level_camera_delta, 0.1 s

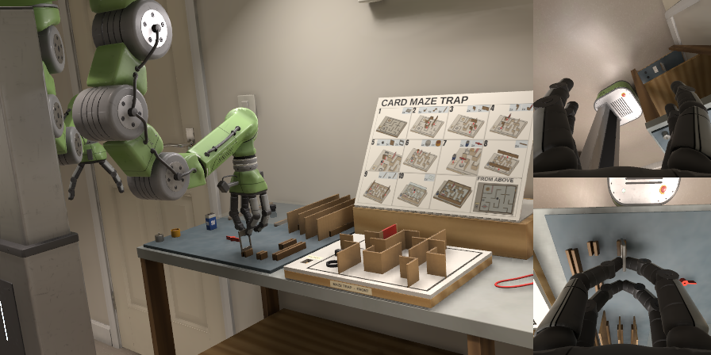R -76 391 1460, 0 100 0, -74 0 67, 0, tips 18 -4 146, 18 9 146, -18 5 145, -18 -4 145. L -557 325 1834, 0 100 0, 97 0 23, 126, tips 18 74 147, 18 -74 147, -18 -74 147, -18 74 147. Base. Camera 462, -2 18 98, 99 10 0

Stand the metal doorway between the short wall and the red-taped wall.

R503460499500498500500t500529480i500459469m500462471r500539469 L500500500 B500500500
